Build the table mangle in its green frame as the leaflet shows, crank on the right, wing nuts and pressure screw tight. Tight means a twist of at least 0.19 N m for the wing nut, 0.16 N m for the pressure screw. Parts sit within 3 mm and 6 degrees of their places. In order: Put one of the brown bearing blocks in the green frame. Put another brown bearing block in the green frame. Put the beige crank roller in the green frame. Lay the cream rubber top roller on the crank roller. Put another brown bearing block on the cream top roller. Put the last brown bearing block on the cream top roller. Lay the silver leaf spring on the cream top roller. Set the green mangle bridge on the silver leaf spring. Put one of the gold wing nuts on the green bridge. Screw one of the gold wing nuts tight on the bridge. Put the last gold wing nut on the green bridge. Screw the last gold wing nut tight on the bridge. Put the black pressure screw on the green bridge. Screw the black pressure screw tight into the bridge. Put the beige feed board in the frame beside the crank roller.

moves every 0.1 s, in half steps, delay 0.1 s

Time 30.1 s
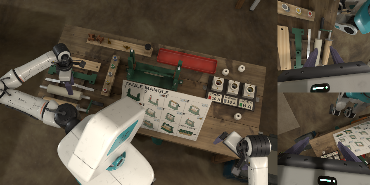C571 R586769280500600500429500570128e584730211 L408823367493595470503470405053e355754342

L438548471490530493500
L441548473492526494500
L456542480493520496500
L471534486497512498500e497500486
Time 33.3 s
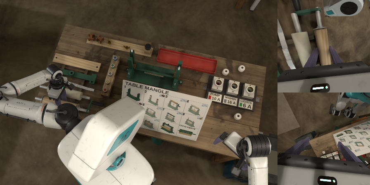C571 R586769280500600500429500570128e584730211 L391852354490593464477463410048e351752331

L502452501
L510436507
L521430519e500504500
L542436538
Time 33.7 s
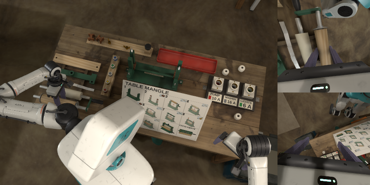C571 R586769280500600500429500570128e584730211 L392842355490593464477463410048e351750328

L566444553
L578446556
L580446553
L583448548
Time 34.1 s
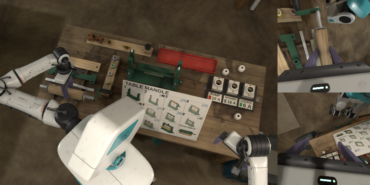C571 R586769280500600500429500570128e584730211 L406830366490593464477463410048e354753342

L587448543
L588448541
L590450538
L592452535
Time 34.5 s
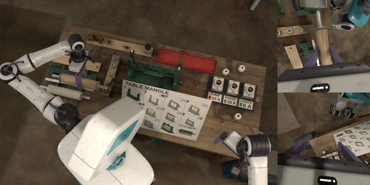C571 R586769280500600500429500570128e584730211 L425819376490593464477463410048e365755361

L592452535
L593452533e575496564
Re500496500 L594452528499500497500e580488560
L598454526e585488553
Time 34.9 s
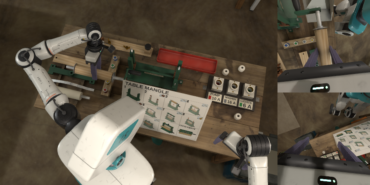C571 R586769280500600500429500570128e584730211 L446810383490593464477462410048e381755378

L598456526e589486547
L599458525e593482540
L598460522e592482532
L599462520e594482524
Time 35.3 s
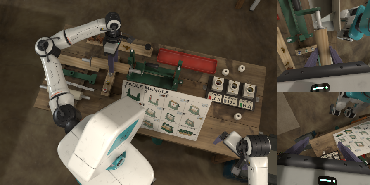C571 R586769280500600500429500570128e584730211 L468801389490593463477462410048e401752389

L602466520e602468517
L602468520e599452506
L604470521e600456497
L605478519e611476492
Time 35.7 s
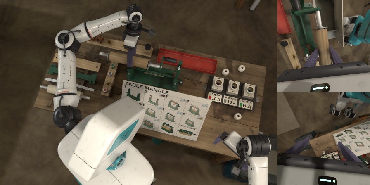C571 R586769280500600500429500570128e584730211 L490795393490592463477462411048e424745392

L603488518e614486484
L599506517e612496476
L588520515e604506470
L560532511e569514476
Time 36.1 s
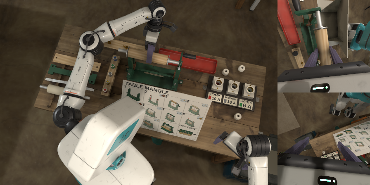C571 R586769280500600500429500570128e584729211 L513795396490592463477462411048e450742389

L531536508e532516488
L510532507e509516497
L502522504e500512500
L500508500e497502501
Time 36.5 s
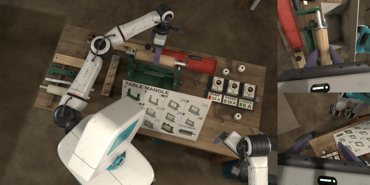C571 R586769280500600500429500570128e584730211 L519803397491593464477463410048e460746385

hold
hold
hold
hold
L498502499
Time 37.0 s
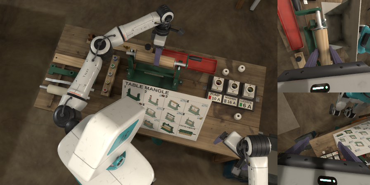C571 R586769280500600500429500570128e584730211 L519804397491593464477463410048e460746386

L498510499501502503500
L498514499
L501512498500500500500
L500518500
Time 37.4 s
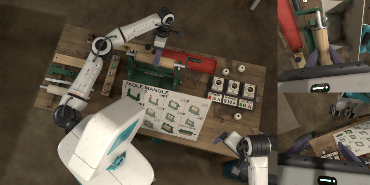C571 R586769280500600500429500570128e584730211 L519807397489593464476463410048e460748385

L498530499
L498548499
L500562500
L500568500
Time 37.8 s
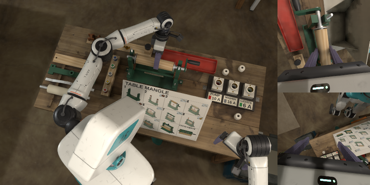C571 R586769280500600500429500570128e584730211 L519817397490593464477463410048e459752386

L500566500
L500560500
L500552500
L500536500
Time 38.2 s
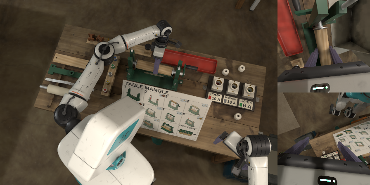C571 R586769280500600500429500570128e584730211 L519833397490593464477463410048e460759386

L500520500
L500504500
hold
hold
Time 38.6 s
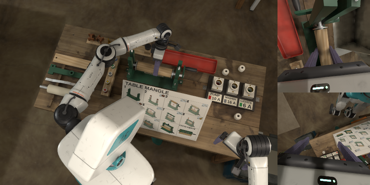C571 R586769280500600500429500570128e584730211 L519837397490593464476463410048e461763385

L498502499500500500514
L498502499500500500510
hold
hold
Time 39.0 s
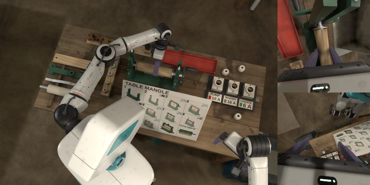C571 R586769280500600500429500570128e584730211 L519837397490593464476463410048e461763385

hold
hold
hold
hold
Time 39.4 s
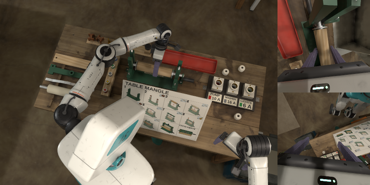C571 R586769280500600500429500570128e584730211 L519837397490593464476463410058e461763385

L503478507
L504454515
L507430519
L501416513
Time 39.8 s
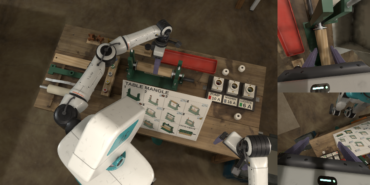C571 R586769280500600500429500570128e584730211 L520831399490593464477463410058e462761385

L481412492
L457416474
L439422465502500501500
L431428459
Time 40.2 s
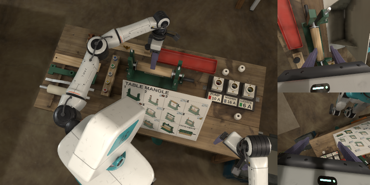C571 R586769280500600500429500570128e584730211 L514812397490593465476464410058e455751388

L424438459500500500500e401466516
L416446464500500500500
L408456465500500500500
L405464466
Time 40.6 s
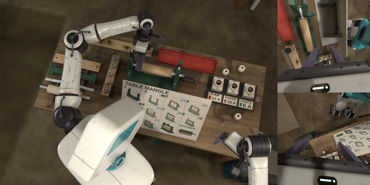C571 R586769280500600500429500570128e584730211 L497799388491594467476466409058e433744392

L400474470499500502500
L398482473500500500500
L394492475
L393502480499500502500
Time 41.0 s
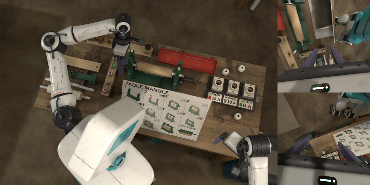C571 R586769280500600500429500570128e584730211 L475793382492595468476467409058e411744390

L394510483501500503500
L395516485502500501500
L395522488
L395528488500500500500
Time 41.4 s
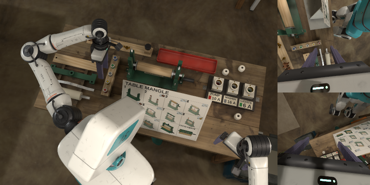C571 R586769280500600500429500570128e584730210 L451796379492595470476469408058e389750382

L397534492
L399540493502500501500
L403544494
L407548496502500501500
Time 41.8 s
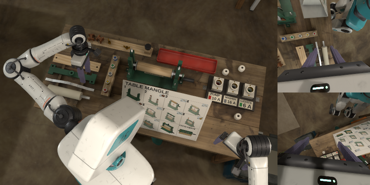C571 R586769280500600500429500570128e584730211 L429804377493595471476470408058e369756367

L408554497e445506416
L412560499502500501500e453482419
L416564500e466460425
L420568502504500501500
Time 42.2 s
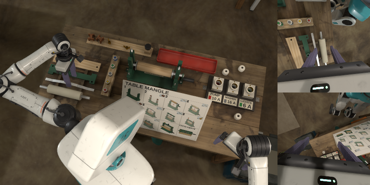C571 R586769280500600500429500570128e584729210 L409817376493596471476470407058e357757349

L431572502
L444574501
L464562500
L482546498
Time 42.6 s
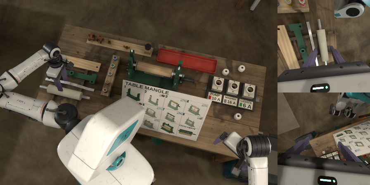C571 R586769280500600500429500570128e584729210 L395833376493596472476471407058e353752338

L492532497e498504496
L495524497e498506496
L498514499
hold
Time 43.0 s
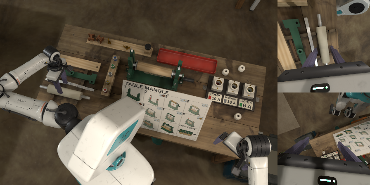C571 R586769280500600500429500570128e584729210 L393839376493596473476472407058e353753337

hold
hold
L501518496503502499500
L499538490
L498546489
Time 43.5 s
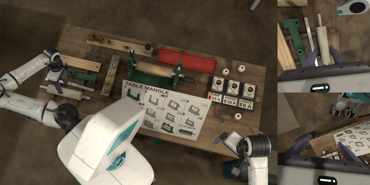C571 R586769280500600500429500570128e584729210 L393841375493596474476473407058e353753337

L498544489
L498536489e503504507
L498526492e502510504
L499514497
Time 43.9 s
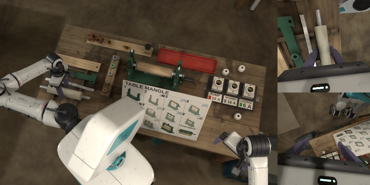C571 R586769280500600500429500570128e584730210 L392851373493596474475473407058e354753339

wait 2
L500500500500500500460
L500500500500500500460
L500500500500500500460
hold
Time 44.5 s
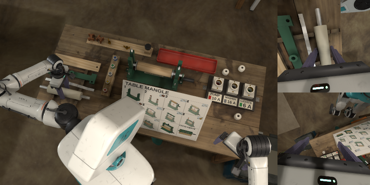C571 R586769280500600500429500570128e584730211 L392853372493596474475473407058e354753339

hold
L500500500500500500490
L500500500500500500490
L500500500500500500490
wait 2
L501476503
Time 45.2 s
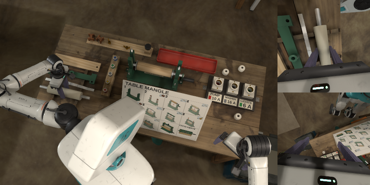C571 R586769280500600500429500570128e584730211 L392852372493596474475473407048e353753339

L503450502
L513430502
L527416506e499502494
L550414511
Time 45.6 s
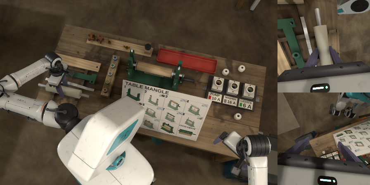C571 R586769280500600500429500570128e584730211 L393844372493596474475473407048e353752336

L569422515
L581430515
L587434517
L590440519
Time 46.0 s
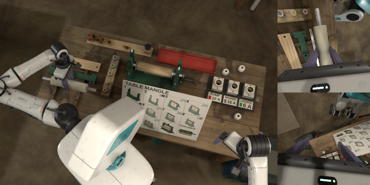C571 R586769280500600500429500570128e584730211 L407827375493596474475473407048e355753344

L594444521
L597448521
L598450519
L598452519
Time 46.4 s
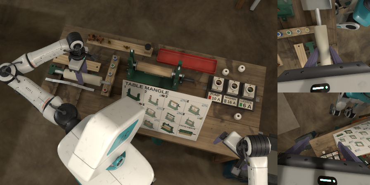C571 R586769280500600500429500570128e584730211 L428815380493596474476473407048e366754363

L597454521
L599458520e587496565
L601460521e591488558
L601460521500500500500e593486552
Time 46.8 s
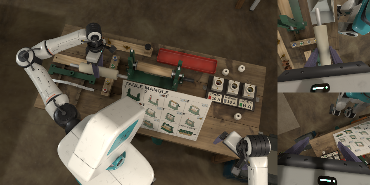C571 R586769280500600500429500570128e584729211 L450805384493596474476473407048e384755380

L601462521e594486543
L604466521e601486536
L604470521e596478525
L604474521e595464515
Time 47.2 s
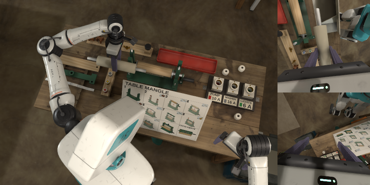C571 R586769280500600500429500570128e584730211 L472798389492596473476472407048e407751390

L604476523e597456506
L604482523e599464499
L606490525e604480492
L600506523e603494486
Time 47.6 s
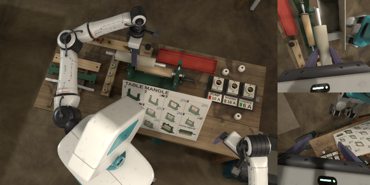C571 R586769280500600500429500570128e584730211 L496793394492596473476472407048e430744392

L589520521e591504481
L562532515e565512485
L532536509e532512492
L513530506
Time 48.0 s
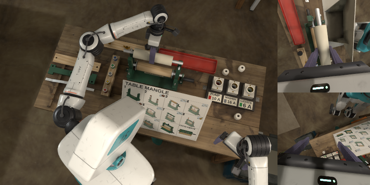C571 R586769280500600500429500570128e584730211 L515798397492596473476472407048e451744389

L502522504
L501510503
hold
hold
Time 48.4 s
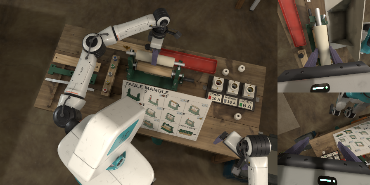C571 R586769280500600500429500570128e584730211 L517804398493596474476473407048e452747389

L498494499498500499500
hold
hold
hold
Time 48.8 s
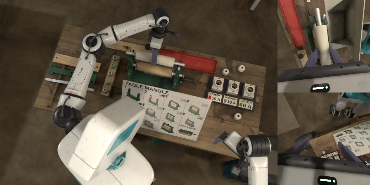C571 R586769280500600500429500570128e584730211 L516804398493596473475472407048e452747389

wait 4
L499502497
L499510497
L501512498
L501510498
L500514500
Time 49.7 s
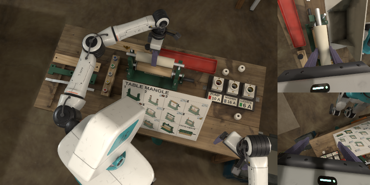C571 R586769280500600500429500570128e584730211 L517807398493596473475472407048e451748389

L498522499
L498540499
L500554500500498500500
L500556500
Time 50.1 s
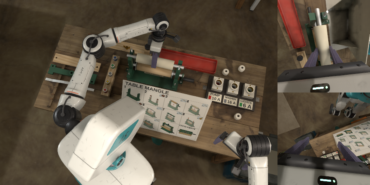C571 R586769280500600500429500570128e584730211 L517813398493596473475472407048e451751389

L501548498
L499532497
L499516497
L501504498
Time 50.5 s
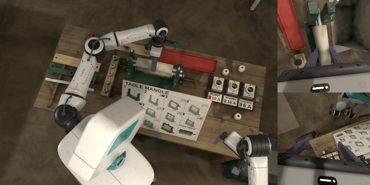C571 R586769280500600500429500570128e584730211 L516825398493596473475472407048e451756390

hold
hold
L499500497500500500514
L499500497500498500510
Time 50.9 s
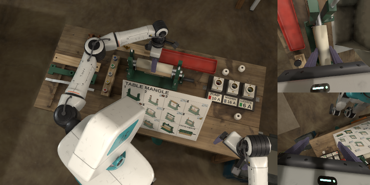C571 R586769280500600500429500570128e584730211 L516826398493596473475473407048e451757390

hold
hold
hold
L499502502500500500500
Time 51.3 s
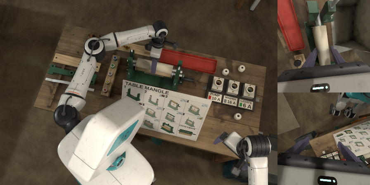C571 R586769280500600500429500570128e584730211 L517825398493596473476473407058e451757390

hold
hold
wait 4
L502500501
hold
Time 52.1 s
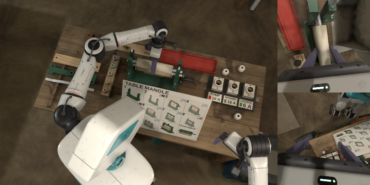C571 R586769280500600500429500570128e584730211 L516826398493596473476473407058e451757390

L500500500
hold
L499496502
L501478506
L504454512
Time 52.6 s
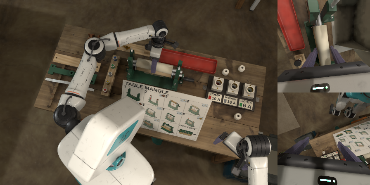C571 R586769280500600500429500570128e584730211 L516825398493596473476473407058e451757390

L506430513
L499416516
L479424539502498501500
L460440564503498499497
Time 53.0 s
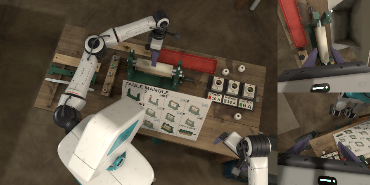C571 R586769280500600500429500570128e584730211 L517809402493596474476473407058e453750389

L444458578506498499500
L433472580507496500500
L426486576509496501500
L421496572510496499495
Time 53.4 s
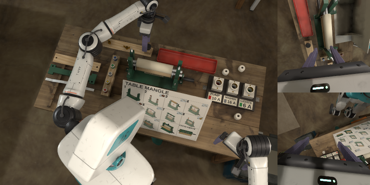C571 R586769280500600500429500570128e584730211 L503801419495597477478477405055e448745390

L414506568508496498500
L410512563507494500500
L409518557507494500500
L410524553507496500497
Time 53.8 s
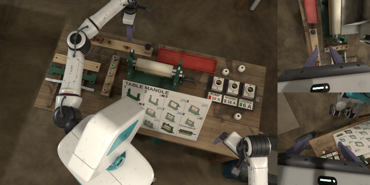C571 R586769280500600500429500570128e584730211 L484802434496598483482483403051e436746392

L409530550509496501500
L409534547507496500500
L408538545508496498500e439512498
L409542540508496498500e438508492
